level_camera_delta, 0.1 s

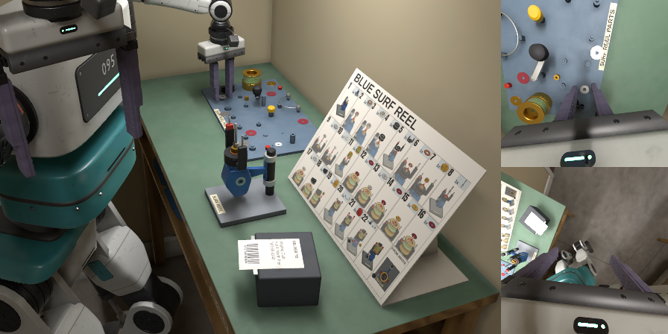R -199 352 560, 0 100 0, -78 0 -63, 128. L -74 730 1445, 0 100 0, -83 0 -56, 34. Base. Camera 757, 1 56 83, 100 -1 0

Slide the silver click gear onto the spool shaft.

R500500500 L500500500500500500466 B500500500
